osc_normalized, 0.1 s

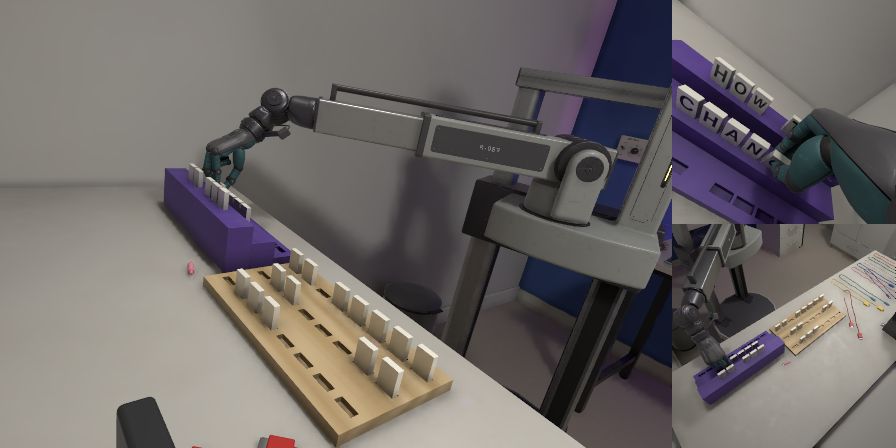R 520 -638 911, 13 1 -99, 93 -35 12, 5, tips 15 36 122, 23 56 121, 7 56 123, -8 29 64, -17 31 56. Base. Camera 1192 92 1200, -81 -49 -33, -56 81 17

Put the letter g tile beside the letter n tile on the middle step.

[0.005, 0.008, -0.008, -0.011, 0.024, -0.005, 1.00, 0.003, 0.007, -0.003, 0.000, 0.000, 0.000, 0.000, 0.000, 0.000, 0.000, 0.000, 0.000, 0.000, 0.000, 0.000, 0.000, 0.000, 0.000]
